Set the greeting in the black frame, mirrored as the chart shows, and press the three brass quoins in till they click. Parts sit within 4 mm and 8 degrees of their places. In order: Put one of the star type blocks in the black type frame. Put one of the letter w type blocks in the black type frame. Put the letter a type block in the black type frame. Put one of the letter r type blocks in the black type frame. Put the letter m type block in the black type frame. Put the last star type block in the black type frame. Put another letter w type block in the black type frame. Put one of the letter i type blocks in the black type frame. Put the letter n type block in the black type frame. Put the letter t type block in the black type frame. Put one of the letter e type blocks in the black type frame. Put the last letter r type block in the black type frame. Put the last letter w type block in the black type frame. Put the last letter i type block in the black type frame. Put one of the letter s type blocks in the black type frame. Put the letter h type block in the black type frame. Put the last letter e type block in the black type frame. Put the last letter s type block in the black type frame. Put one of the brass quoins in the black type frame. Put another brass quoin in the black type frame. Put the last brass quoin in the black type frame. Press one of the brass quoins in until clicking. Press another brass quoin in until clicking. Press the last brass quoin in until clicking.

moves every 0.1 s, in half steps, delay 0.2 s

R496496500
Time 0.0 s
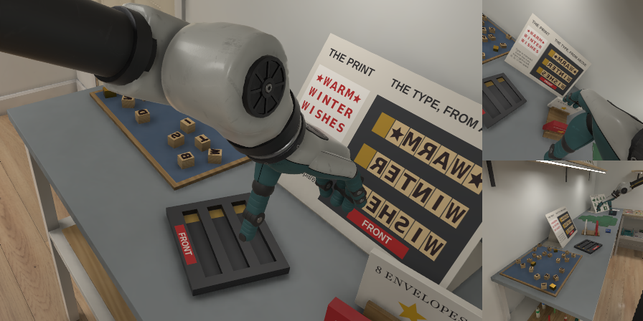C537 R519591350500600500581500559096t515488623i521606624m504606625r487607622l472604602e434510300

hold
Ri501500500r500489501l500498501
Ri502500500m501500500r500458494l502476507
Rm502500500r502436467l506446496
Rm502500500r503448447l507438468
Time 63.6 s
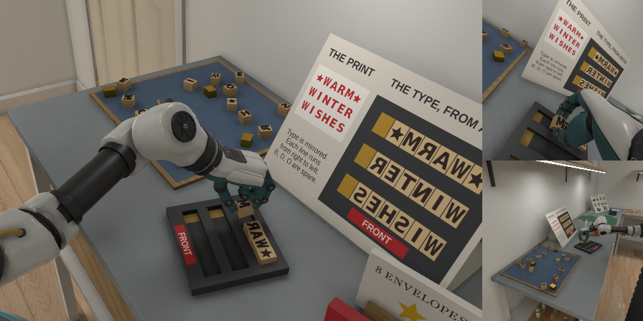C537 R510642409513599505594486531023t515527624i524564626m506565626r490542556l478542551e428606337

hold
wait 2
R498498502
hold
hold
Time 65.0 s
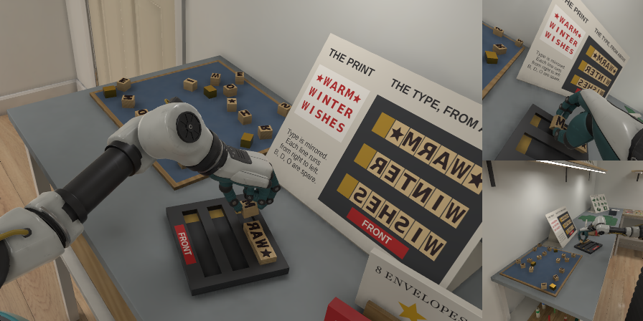C537 R512642410514599506595485529023t515527624i524564626m506565626r490542556l478542551e428609340

hold
hold
hold
R498508500
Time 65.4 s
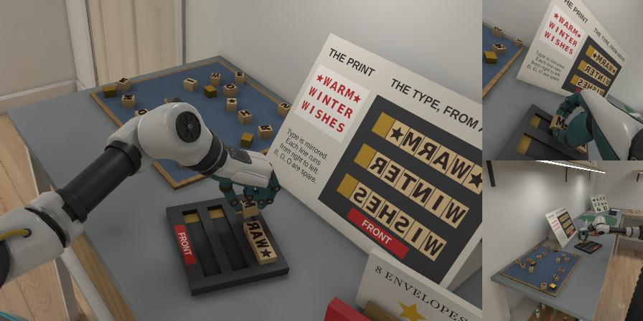C537 R512642410514599506595485529023t515527624i524564626m506565626r490542556l478542551e428609340

R498520500
R498522500
R496516500
R494508499
R492502497498500500500
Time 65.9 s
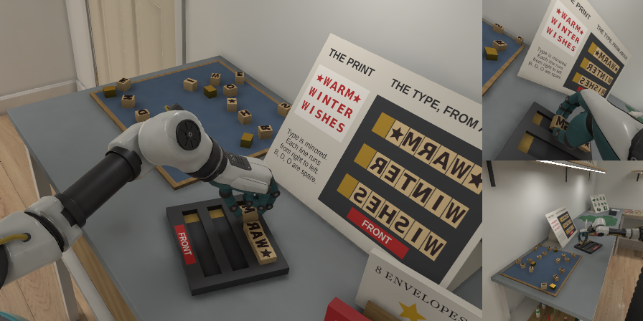C537 R512646410514599506595485529023t515527624i524564626m506565626r490542556l478542551e426612342

R498502498495500512500
R506504501492500525500
R508506499494500523500
R505506493
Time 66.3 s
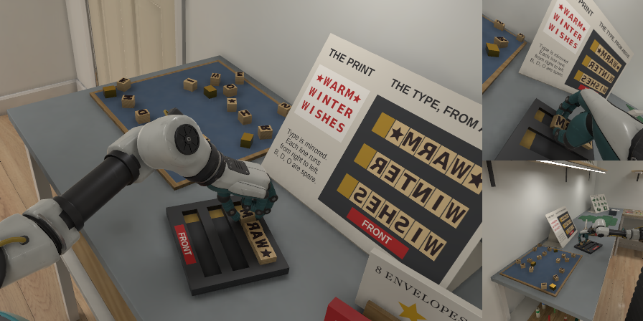C537 R511648409508600504595491529022t515527624i524564626m506565626r490542556l478542551e428612345

R501502490
hold
hold
R498498500498500500500
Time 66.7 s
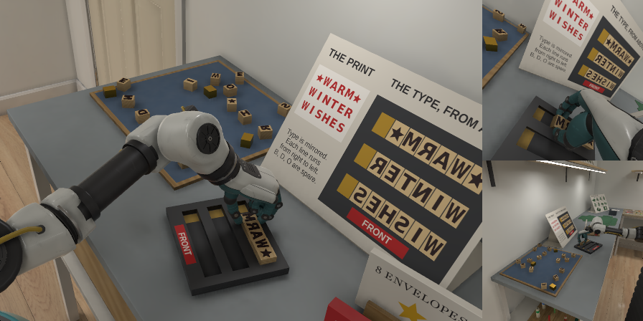C537 R512649408501600502596499529022t515527624i524564626m507565626r490542556l478542551e429612346

hold
hold
hold
Rt501507498i499496499m500496498
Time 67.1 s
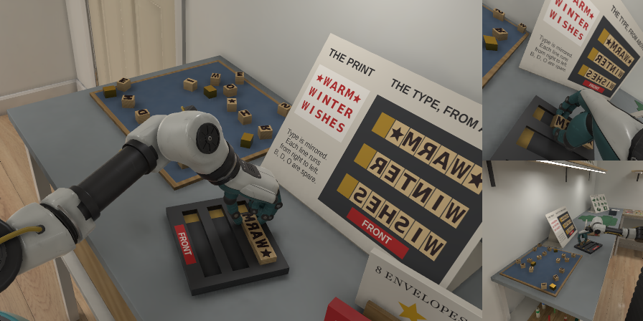C537 R512649409501600501596499529023t515527624i524565626m507565626r490542556l478542551e429612347

Rt499500500i500499500m500499500
Rt500498500i500502500m500502500
Rt500496500i500504500m500504500
Rt500495500i500507500m500506500r500499502l500499501
Rt500495500m500506500r501497503l501498505
Ri500503500m500503500r500498506l500499503
Rt500497500r500499504l501498505
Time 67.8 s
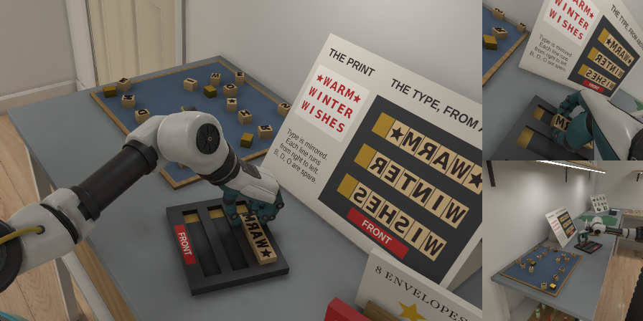C537 R512649408501600501596499529034t515522624i524571626m507571626r490541558l478541552e429612346

R498488500i500499499r500500503l501499504
R498470500r500500502
R498452500t500502500m500499500r500500502
R498442502r500500502l500500502
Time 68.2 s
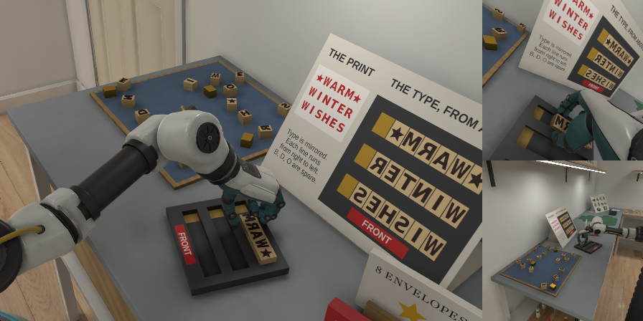C537 R512647408501600501596499529036t515520624i524571625m507572626r490540562l479539558e430611346

R498450502498500500500t500503500r500500502
R498468500r500500502
hold
hold
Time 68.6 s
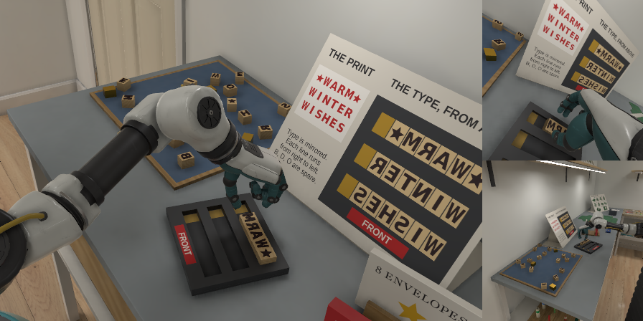C537 R512638408501600500596499529033t515523624i524571625m507571625r490540565l478539560e433606344

hold
hold
B501501501
B505507505
R498496502 B512518513
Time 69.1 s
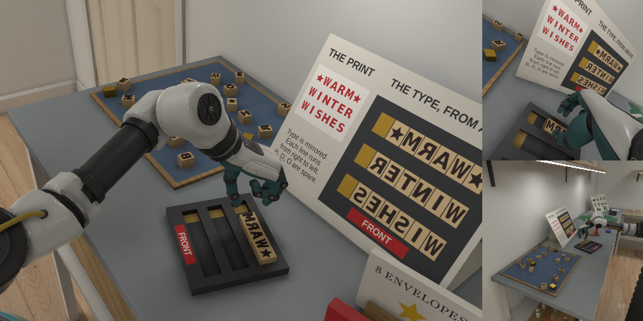C537 R512638408501600500596499529033t515523624i524571625m507571625r490540565l478539560e433606344

B520531523
R495494512498500500500 B527542530
B530547533
B530547534
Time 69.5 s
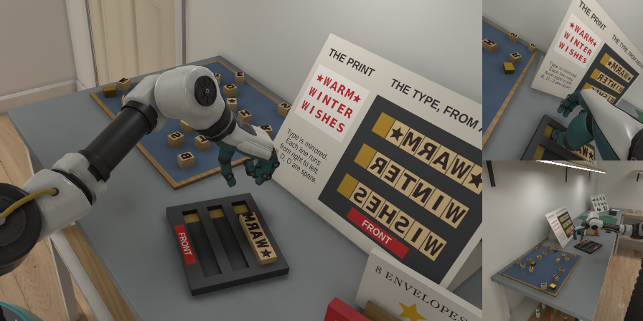C537 R507638432500600501594499535033t515523624i524571625m507571625r490540565l478539560e432606364

B527543531
R503500490 B523535525
B515522516
B506509508
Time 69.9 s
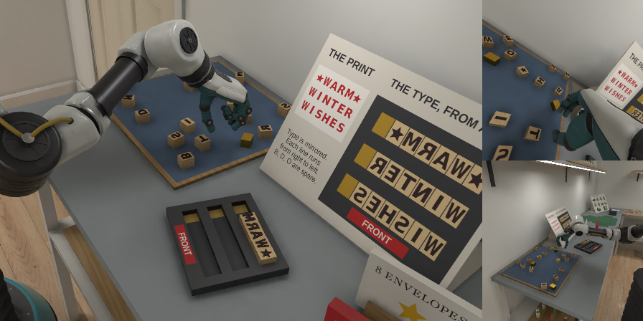C537 R496638470500600500590500543033t515523624i524571625m507571625r490540565l478539560e428605393

hold
hold
hold
hold
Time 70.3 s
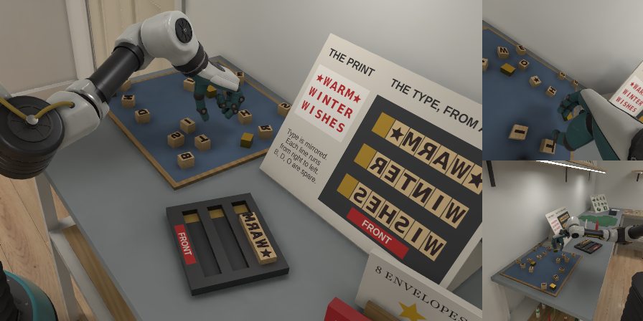C537 R496638473500600500589500545033t515523624i524571625m507571625r490540565l478539560e428605396

hold
hold
hold
hold
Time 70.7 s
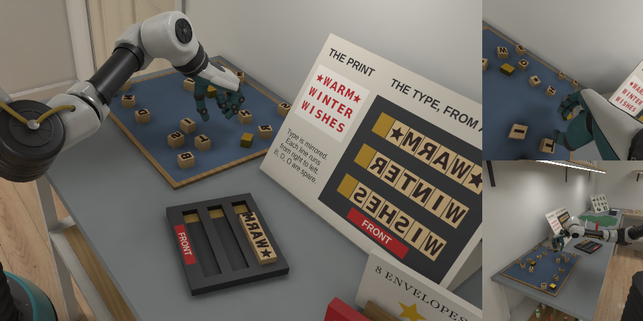C537 R495638474500600500589500545033t515523624i524571625m507571625r490540565l478539560e427606397

hold
hold
R507496530500512500500
R518494563500524500500
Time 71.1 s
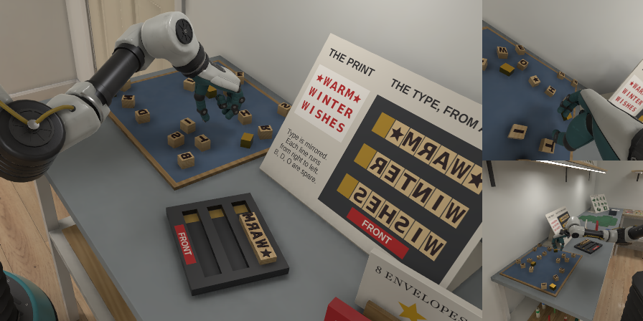C537 R495638474500600500589500545033t515523624i524571625m507571625r490540565l478539560e427606397

R523496596500534500500
R526496608498540500500
R523496606498538500500
R520494593500534498500
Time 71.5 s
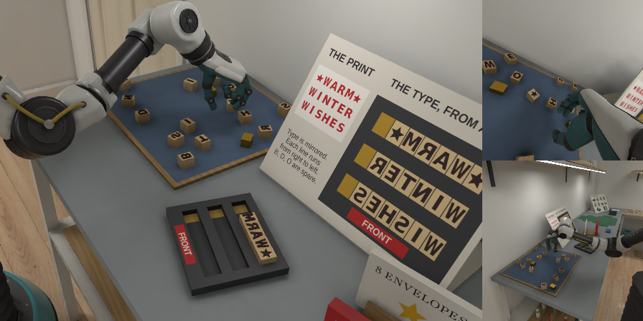C537 R500638490499600500597501524033t515523624i524571625m507571625r490540566l478539560e422617431

R513494561500524498500
R505494532500512498500
R499496512
R498496502500502498500
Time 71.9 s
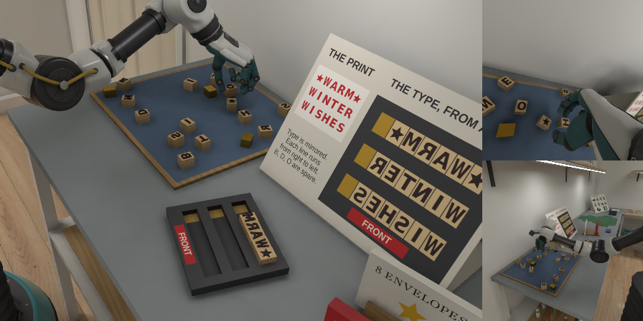C537 R504638504499600500600501507033t515523624i524571625m507571625r490540566l478539560e419611453

hold
hold
R495518510t500502500i500499500m500498500
R494540519t500503499i499500500m500498499
